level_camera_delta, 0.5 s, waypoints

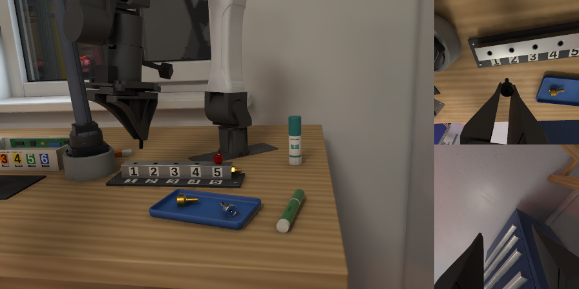R -349 138 323, 2 100 -1, 86 -2 51, 75. L -145 162 721, -11 99 -12, 84 3 -54, 17. Camera 259, -1 25 97, 100 6 0

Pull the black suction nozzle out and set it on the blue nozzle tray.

R500500500 L593517388461504525490
